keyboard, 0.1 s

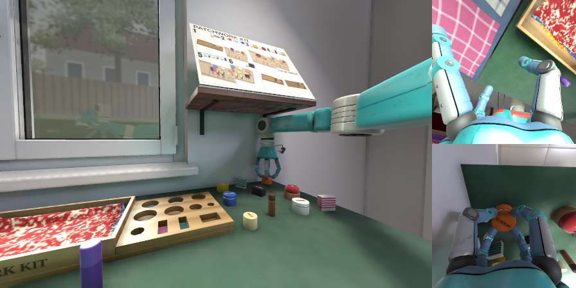R 221 158 616, 1 100 0, -40 1 -92, 35, tips 0 -24 122, 23 0 123, 0 25 123, -25 0 123. L -415 16 55, -1 100 0, -14 0 99, 67, tips 0 40 124, 96 0 109, 0 -40 123, -96 0 109. Base. Head -36 2. Camera 984, 0 4 100, 100 0 0

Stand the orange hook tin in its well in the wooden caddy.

R> a3 r3 s3 x15 L> x1
